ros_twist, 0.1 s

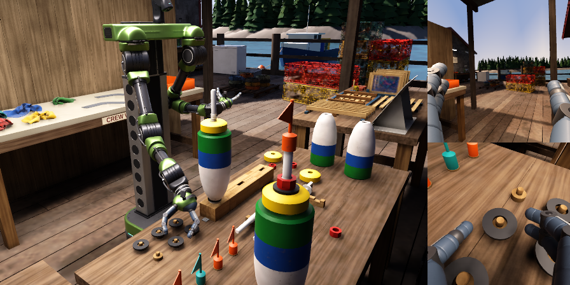R 704 -601 41, 38 -76 -53, -83 -53 16, 68, tips 0 -43 145, 12 42 147, -12 42 146. L 179 440 312, -39 84 38, 88 46 -12, 126, tips 0 75 145, 12 -74 147, -12 -74 147. Base. Camera 1413 -1288 726, -58 74 -34, 79 62 -1

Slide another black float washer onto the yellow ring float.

right_twist: {linear: {x: 0.020, y: -0.038, z: -0.042}, angular: {x: -0.01, y: 0.02, z: 0.08}}
right_gripper: {position: 0.064}
right_thumb: {thumb_x: 0.000, thumb_y: 0.043, thumb_z: 0.000}
right_index: {index_x: 0.000, index_y: -0.040, index_z: 0.000}
right_middle: {middle_x: 0.000, middle_y: -0.046, middle_z: 0.000}
left_twist: {linear: {x: 0.000, y: 0.000, z: 0.000}, angular: {x: 0.00, y: 0.00, z: 0.00}}
left_gripper: {position: 0.126}
left_thumb: {thumb_x: 0.000, thumb_y: 0.000, thumb_z: 0.000}
left_index: {index_x: 0.000, index_y: 0.000, index_z: 0.000}
left_middle: {middle_x: 0.000, middle_y: 0.000, middle_z: 0.000}
cmd_vel: {linear: {x: 0.000, y: 0.000}, angular: {z: 0.00}}
